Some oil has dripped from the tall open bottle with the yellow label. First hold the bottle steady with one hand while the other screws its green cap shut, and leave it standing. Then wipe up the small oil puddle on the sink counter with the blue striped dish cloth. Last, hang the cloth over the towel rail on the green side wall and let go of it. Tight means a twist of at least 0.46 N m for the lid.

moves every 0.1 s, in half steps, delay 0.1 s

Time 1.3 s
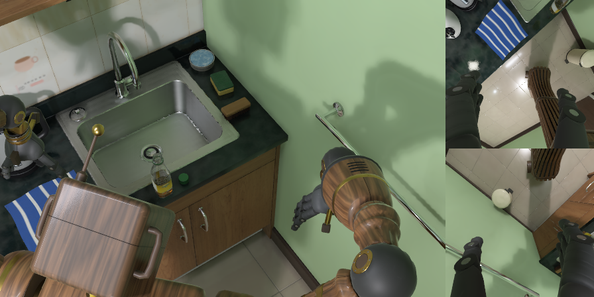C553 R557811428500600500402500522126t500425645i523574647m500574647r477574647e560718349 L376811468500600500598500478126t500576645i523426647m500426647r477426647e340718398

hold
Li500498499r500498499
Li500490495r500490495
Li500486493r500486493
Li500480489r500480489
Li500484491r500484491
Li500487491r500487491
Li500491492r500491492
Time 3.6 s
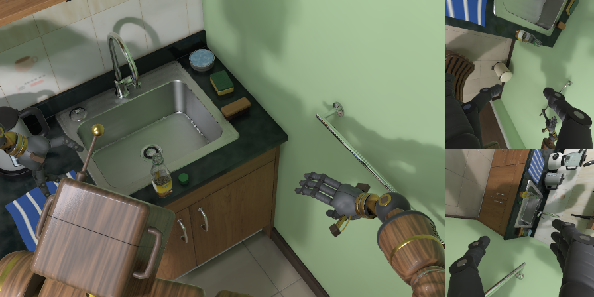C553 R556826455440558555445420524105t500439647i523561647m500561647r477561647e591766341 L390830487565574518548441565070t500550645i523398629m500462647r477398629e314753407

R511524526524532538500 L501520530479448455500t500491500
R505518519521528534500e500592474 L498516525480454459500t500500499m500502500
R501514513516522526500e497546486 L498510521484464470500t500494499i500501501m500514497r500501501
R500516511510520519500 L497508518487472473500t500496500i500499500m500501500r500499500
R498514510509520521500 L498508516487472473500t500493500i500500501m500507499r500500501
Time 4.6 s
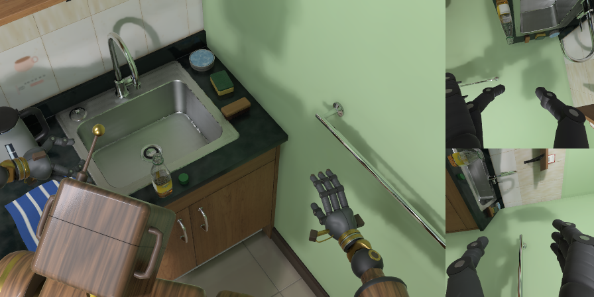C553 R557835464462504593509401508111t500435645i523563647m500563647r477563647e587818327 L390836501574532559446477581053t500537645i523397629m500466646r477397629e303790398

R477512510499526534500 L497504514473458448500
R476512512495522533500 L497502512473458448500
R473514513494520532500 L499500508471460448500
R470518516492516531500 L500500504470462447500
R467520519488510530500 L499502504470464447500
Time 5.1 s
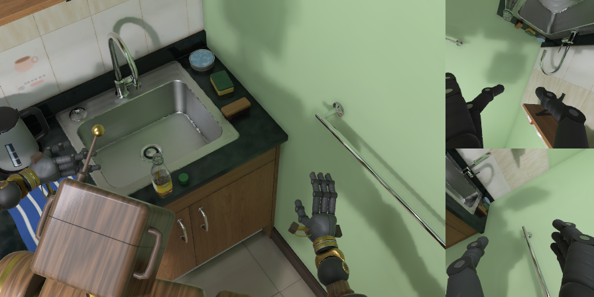C553 R551839468486497599541409503111t500435645i523563647m500563647r477563647e571846325 L389836505558518580420531551054t500537645i523398629m500465646r477398629e304811392

R464526526485506531500 L501504503470466447500
R462532534484502530500 L504506501468466446500
R462544547479498530500 L506506502466466445500
R458554556477494532500 L506508502466468445500
R453562563477490530500 L507512503463470446500
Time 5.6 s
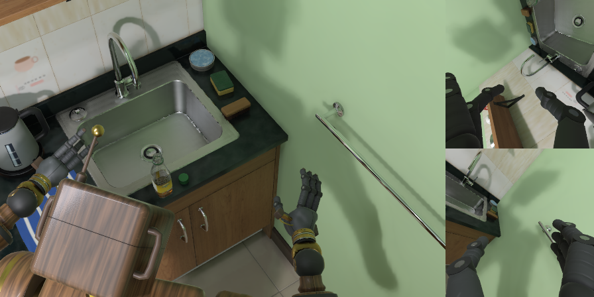C553 R541848476490508599566426513111t500435645i523564647m500564647r477564647e547868337 L389838506538520590439579508054t500537645i523398629m500465646r477398629e312833388

R447566567475486529500 L509514506463470446500
R440564569476482527500 L507518509463470448500
R436562567479480526500 L506520513462470450500
R430558562480480524500 L504524517460468449500
R422552559480478524500 L503526519460466449500
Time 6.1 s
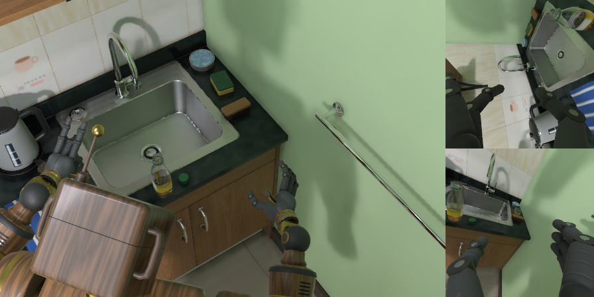C553 R525866495472523593580452536111t500435645i523564647m500564647r477564647e526875360 L390843509526537589489593465054t500537645i523398629m500465646r477398629e328852392

R416544554482476523500 L504528521458466453500
R409538550485474522500 L507530525458466455500
R403530543485474522500 L513530527456464454500
R399524537487474521500 L517528526455464456500
R397516532488472519500 L523524522454464460500
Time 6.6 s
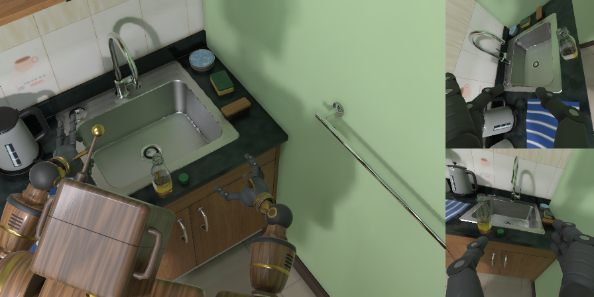C553 R499878510446528579576477560111t500435645i523564647m500564647r477564647e512872380 L392852515520561577545564438054t500537645i523398629m500465646r477398629e347861405

R393508526488472519500 L529522518451466461500
R396500518491472518500 L538514513451468465500
R403498511491474516500 L542508508454470471500
R425494504495480513500 L537502504463476479500
R451494500496486509500 L528498500475484488500
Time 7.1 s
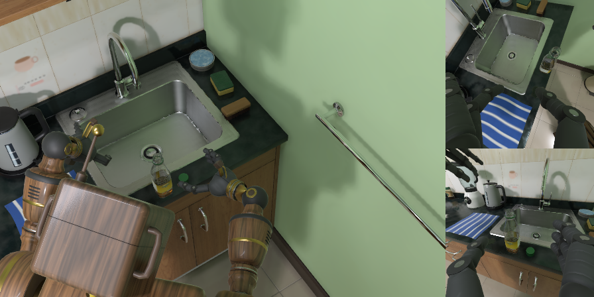C553 R470880516423523559560496580111t500435645i523564647m500564647r477564647e502863396 L401858519525582551580512441054t500537645i523398629m500465646r477398629e367859423

R475494498 L514498497487492495500
L503498497496498499500
hold
hold
R501502498
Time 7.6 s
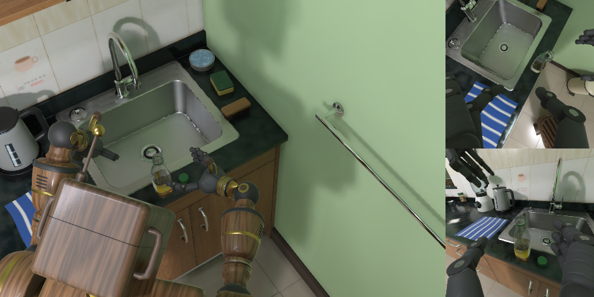C553 R463879516419521554555500583111t500435645i523564647m500564647r477564647e500861399 L405858519527587542584500446054t500537645i523398629m500465646r477398629e372858427

R501510498 L500508500
R500522500e501516503 L500520500e498518499
R500534500e501534503 L500536500e500536500
R500546500e502542501 L500548500e499544497
R502546501e502540501 L500546500e499542497
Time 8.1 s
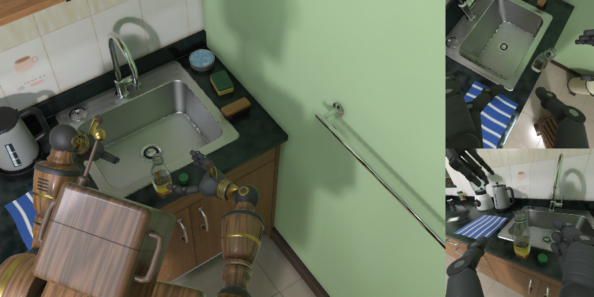C553 R463884516419521554555500583111t500435645i523564647m500564647r477564647e500865399 L405862519527587542584500446054t500537645i523398629m500465646r477398629e372862427

R500542500e502538501 L500542500e499540497
R501536498e500538500 L501534498e499538502
R499536497e500538500 L501536498e499538502
R500536500e500538500 L500536500e499538502
R500536500e499538502 L500536500e499538502
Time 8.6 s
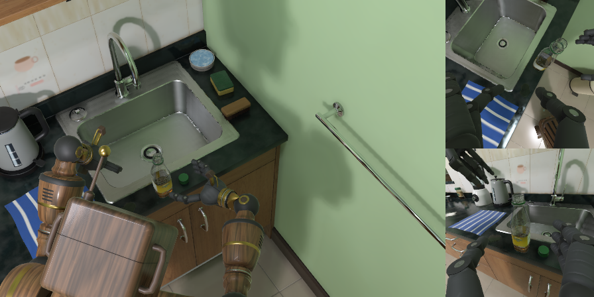C553 R463896516419521554555500583111t500435645i523564647m500564647r477564647e501876399 L405874519527587542584500446054t500537645i523398629m500465646r477398629e372873426

R500538500e500538500 L500536500e499538502
R501536498e500538500 L500534500e499538502
R501526498e500538500 L500526500e500534506
Re498526499 L501512498e500520506
hold
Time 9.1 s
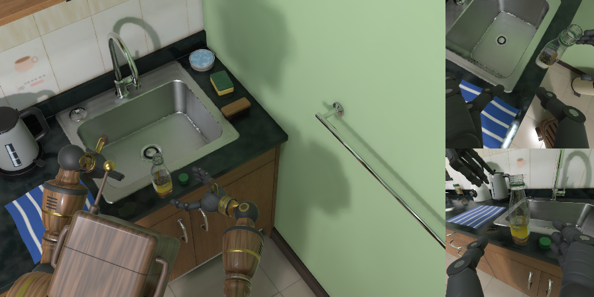C553 R463906516419521554555500583111t500435645i523564647m500564647r477564647e500886399 L405884519527587542584500446054t500537645i523398629m500465646r477398629e372883427

hold
hold
hold
R483506510t500504500i500498500m500498500r500498500 L500500500
R467512523t500512500i500489500m500489500r500489500
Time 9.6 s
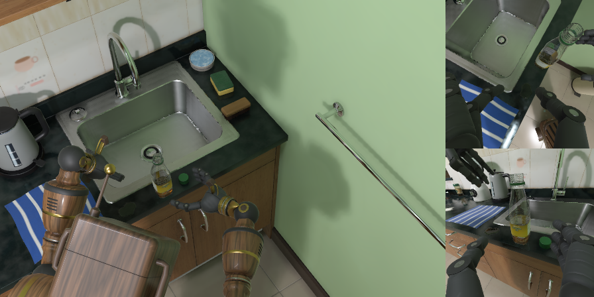C553 R463906516419521554555500583111t500435645i523564647m500564647r477564647e500887399 L405884519527587542584500446054t500537645i523398629m500465646r477398629e372884427

R456514530500502500500t500512500
R451514532i500489500m500489500r500489500
R453512531t500506500i500490500m500490500r500490500
R458510529t500504500i500496500m500496500r500496500
R461510527t500505500i500496500m500496500r500496500
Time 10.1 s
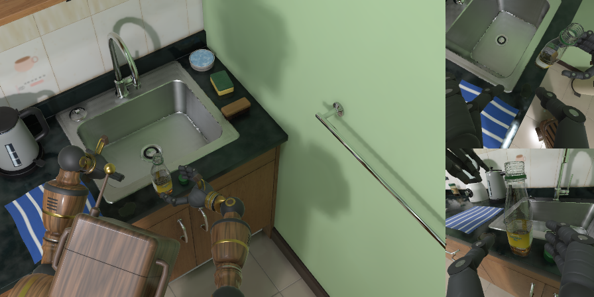C553 R451909524419520555556500583087t500446645i523551647m500551647r477551647e496880408 L405884519527587542584500446054t500537645i523398629m500465646r477398629e372884427

R459508527t500498500i500499500m500499500r500499500
R466508521t500509501i500492500m500492500r500492500
R476506516t500503500i500498500m500498500r500498500
R488502508t500507500i500497500m500497500r500497500
R497500503t500517498i500493499m500493499r500493499
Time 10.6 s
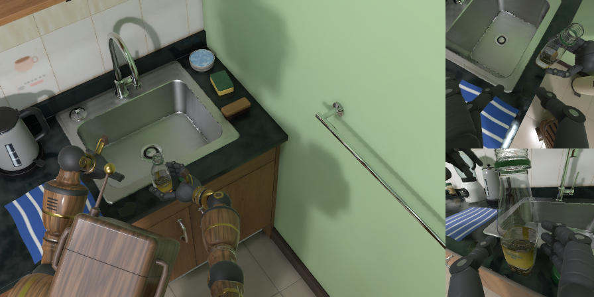C553 R442912530419520555556500583075t500451646i523544647m500544647r477544647e495865420 L405884519527587542584500446054t500537645i523398629m500465646r477398629e372884427

Rt500500499i500502500m500502500r500502500
hold
Ri500505500m500505500r500505500
hold
Rt500505500i500496500m500496500r500496500
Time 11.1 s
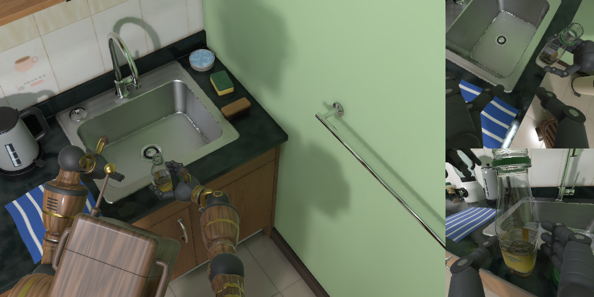C553 R441912531419521555556500583073t500454645i523545647m500545647r477545647e496862422 L405884519527587542584500446054t500537645i523398629m500465646r477398629e372884427

hold
Ri500495500m500495500r500495500
Rt500505500i500495500m500495500r500495500
Rt500505500i500495500m500495500r500495500
Rt500505500i500495500m500495500r500495500
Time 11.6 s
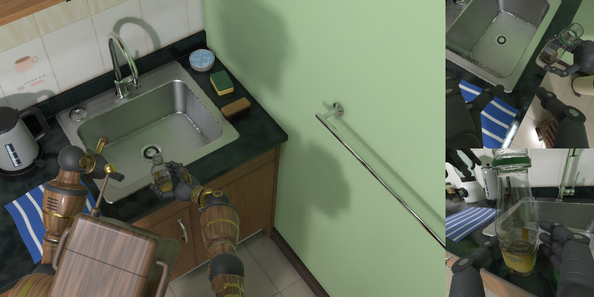C553 R442912531419521555556500583064t500459645i523541647m500541647r477541647e496862422 L405884519527587542584500446054t500537645i523398629m500465646r477398629e372884427

Rt500505500i500495500m500495500r500495500
Rt500499500i500495500m500499500r500495500
Rt500499500i500495500r500500499
Rt500505499i500498499m500497499r500498499
Rt500518497i500493499m500491499r500493499
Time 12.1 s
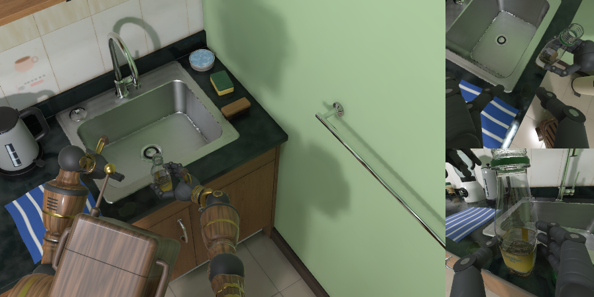C553 R442912531419521555556500583059t500461645i523535647m500537647r477536647e496862422 L405884519527587542584500446054t500537645i523398629m500465646r477398629e372884427

Rt500529493i500488498m500486498r500486498
Rt500530491i500486497m500484497r500484497
Rt500529491i500483497m500482497r500482497
Ri500482496m500481496
Rr500482496
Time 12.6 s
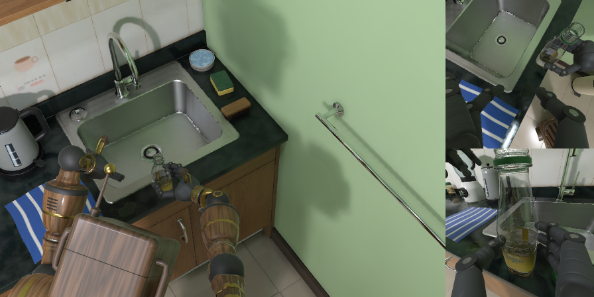C553 R441912531419521555556500583051t500467644i523534647m500536647r477535646e496862422 L405884519527587542584500446054t500537645i523398629m500465646r477398629e372884427

hold
hold
R509484493500496500500
R520472487500490500500
R531472482500490500500
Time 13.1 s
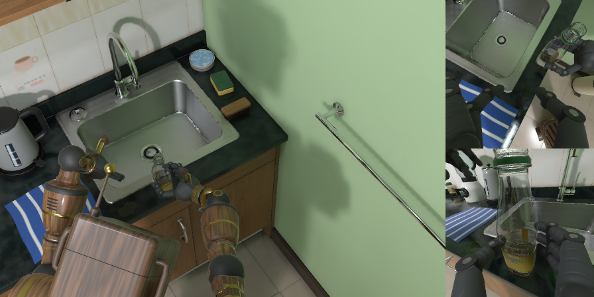C553 R442911530418521554555500583050t500467644i523533646m500535647r477534646e495865420 L405884519527587542584500446054t500537645i523398629m500465646r477398629e372884427

R535474484500490500500
R547482480
R558484478
R567494467
R570496455
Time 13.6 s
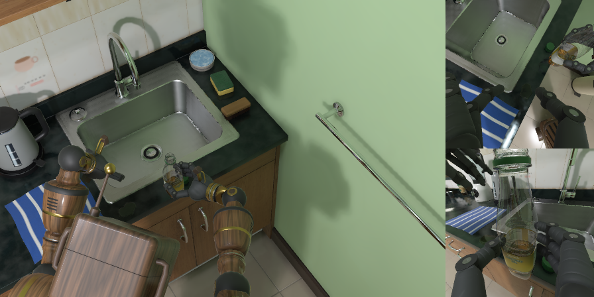C553 R454905525415522549550500587050t500467644i523533646m500535646r477534646e500875413 L405884519527587542584500446054t500537645i523398629m500465646r477398629e372884427

R566502443501504503500
R559504440 L502500501
R550504440500504500500 L517506511499498502500
R544502449 L538514524499494504500
R536504458502502501500 L560522537500492506500
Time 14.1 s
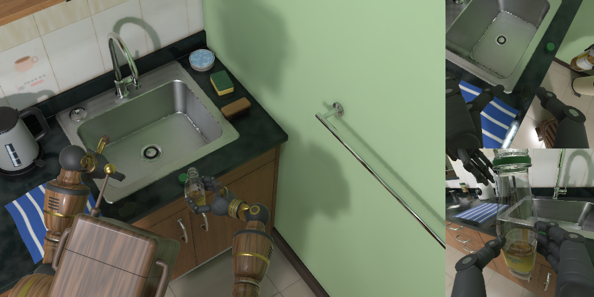C553 R471906510417521551552500585050t500467644i523533646m500535646r477534646e506890396 L406885520526587542585501447054t500537645i523398629m500465646r477398629e375884428

R529504471501502503500 L575528545499492508500
R516502483 L583532546499492508500
L585536545501492507500
R498498499 L585544536502494505500
L585550530
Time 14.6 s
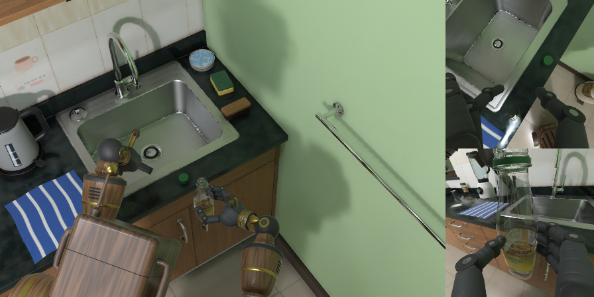C553 R477907503417521552554500584050t500467644i523533646m500535646r477534646e509894388 L427894532517589542588505453054t500537645i523398629m500465646r477398629e400880432

L585552524
L582554520
L574548519
L562542516
L549532513
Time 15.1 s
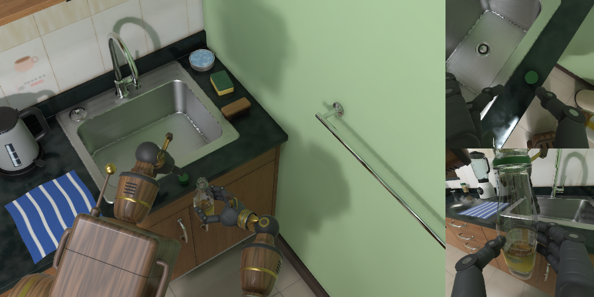C553 R477907503417521552554500584050t500467644i523533646m500535646r477534646e509894389 L449908539516589542588506454054t500537645i523398629m500465646r477398629e416874434

L537524509
L519510506
L504502500
hold
hold
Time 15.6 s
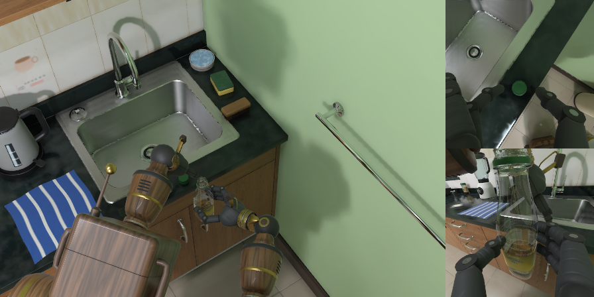C553 R477907503417521552554500584050t500467644i523533646m500535646r477534646e509894389 L458913541516589543589507454054t500537645i523398629m500465646r477398629e420870435

hold
hold
L499514502t500498500m500504500
L499530502t500489499i500502502m500517497r500502502
L499534502499500502500t500497500i500500499m500504500r500500499
